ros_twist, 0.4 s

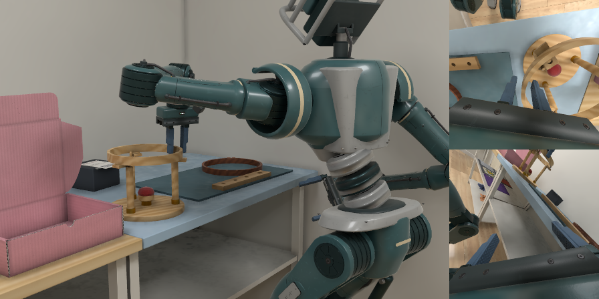R 238 -128 766, 44 88 -19, 62 -14 77, 110. L 371 281 962, 10 -1 -99, 9 100 0, 30. Base. Camera -899 1139 1240, 76 -62 -18, -63 -78 0

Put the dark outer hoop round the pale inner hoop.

right_twist: {linear: {x: 0.000, y: 0.000, z: 0.000}, angular: {x: 0.00, y: 0.00, z: 0.00}}
right_gripper: {position: 0.110}
left_twist: {linear: {x: 0.003, y: -0.010, z: 0.076}, angular: {x: 0.00, y: 0.00, z: 0.04}}
left_gripper: {position: 0.030}
cmd_vel: {linear: {x: 0.000, y: 0.000}, angular: {z: 0.000}}
